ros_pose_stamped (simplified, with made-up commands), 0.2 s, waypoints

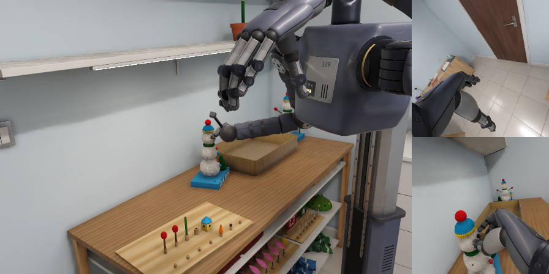R 183 -682 1007, 33 -77 -55, -81 -53 26, 10, tips 15 29 124, 15 64 126, 7 44 74, -10 41 66, -22 39 59. L 471 351 1398, 0 0 -100, -100 0 0, 96, tips 15 12 123, 21 -106 124, 4 -106 125, -13 -107 122, -28 -104 102. Camera 694 764 1489, -29 -91 -30, -95 32 -5
right_pose: {position: {x: 0.1826, y: -0.6818, z: 1.0070}, orientation: {x: 0.800, y: -0.364, z: 0.352, w: 0.322}}
right_gripper: {position: 0.0097}
right_thumb: {thumb_x: 0.0150, thumb_y: 0.0294, thumb_z: 0.1243}
right_index: {index_x: 0.0150, index_y: 0.0641, index_z: 0.1259}
right_middle: {middle_x: 0.0067, middle_y: 0.0440, middle_z: 0.0739}
right_ring: {ring_x: -0.0103, ring_y: 0.0407, ring_z: 0.0658}
right_little: {little_x: -0.0217, little_y: 0.0393, little_z: 0.0590}
left_pose: {position: {x: 0.4705, y: 0.3510, z: 1.3985}, orientation: {x: 0.707, y: -0.707, z: 0.000, w: 0.000}}
left_gripper: {position: 0.0960}
left_thumb: {thumb_x: 0.0151, thumb_y: 0.0120, thumb_z: 0.1231}
left_index: {index_x: 0.0211, index_y: -0.1057, index_z: 0.1242}
left_middle: {middle_x: 0.0040, middle_y: -0.1062, middle_z: 0.1253}
left_ring: {ring_x: -0.0125, ring_y: -0.1069, ring_z: 0.1215}
left_little: {little_x: -0.0281, little_y: -0.1044, little_z: 0.1022}

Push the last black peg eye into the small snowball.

right_pose: {position: {x: 0.1763, y: -0.6514, z: 1.0145}, orientation: {x: 0.798, y: -0.370, z: 0.349, w: 0.324}}
right_gripper: {position: 0.0107}
right_thumb: {thumb_x: 0.0151, thumb_y: 0.0283, thumb_z: 0.1243}
right_index: {index_x: 0.0150, index_y: 0.0644, index_z: 0.1249}
right_middle: {middle_x: 0.0067, middle_y: 0.0440, middle_z: 0.0740}
right_ring: {ring_x: -0.0103, ring_y: 0.0407, ring_z: 0.0660}
right_little: {little_x: -0.0214, little_y: 0.0393, little_z: 0.0590}
left_pose: {position: {x: 0.4710, y: 0.3507, z: 1.3976}, orientation: {x: 0.707, y: -0.707, z: 0.000, w: 0.000}}
